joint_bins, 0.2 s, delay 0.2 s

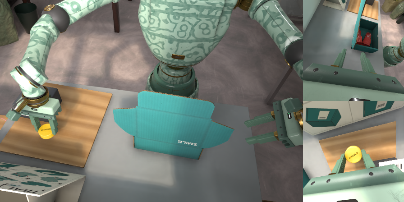R joints 86 46 -70 63 105 -101 49, 641 -403 887, 17 -1 -99, -5 -100 0, 47. L joints 87 29 -45 49 142 -124 -28, 637 207 1018, -5 -70 -71, -100 5 2, 44. Torso joints 259. Base. Camera 1025 -32 1557, -64 -6 -77, -14 99 4

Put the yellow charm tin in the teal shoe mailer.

132 135 119 170 133 124 166 87 128 128 128 128 128 128 128 102 128 128 128 128
